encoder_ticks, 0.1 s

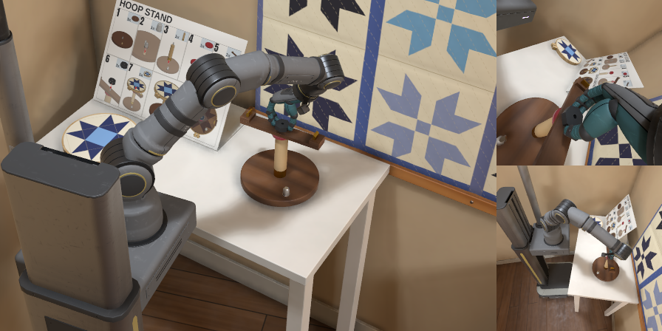R joints 55 38 22 78 21 80 -117, 442 -206 185, 0 -1 -100, 26 97 -1, 29, tips 12 16 105, 21 59 105, 5 58 105. Torso joints 542. Base. Camera -1040 -696 1425, 70 27 -66, 37 -93 1
2674,2485,2298,2933,2282,2964,718,29,12,16,105,21,59,105,5,58,105,542,0,0,2048

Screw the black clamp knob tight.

2715,2315,2268,3184,2452,2667,937,15,14,35,101,19,50,103,5,49,102,542,0,0,2048
